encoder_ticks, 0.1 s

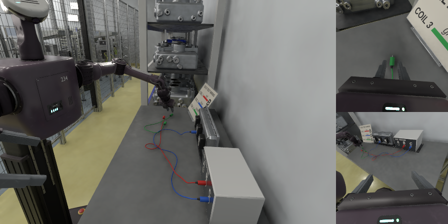R joints 86 129 -65 136 -47 51 -91, 333 -301 1174, 46 69 -56, 73 -65 -21, 110. L joints 81 86 -100 79 -57 -29 -26, 430 698 899, 16 55 -82, 96 -28 0, 31. Torso joints 741. Base. Camera 677 -549 1433, -19 90 -40, 97 22 3
3031,3514,1304,3601,1513,2628,1016,110,2974,3024,912,2945,1396,1716,1754,31,741,0,0,2048

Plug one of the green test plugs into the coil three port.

3031,3514,1304,3600,1513,2628,1016,110,2961,3012,906,2924,1418,1726,1747,31,741,0,0,2048
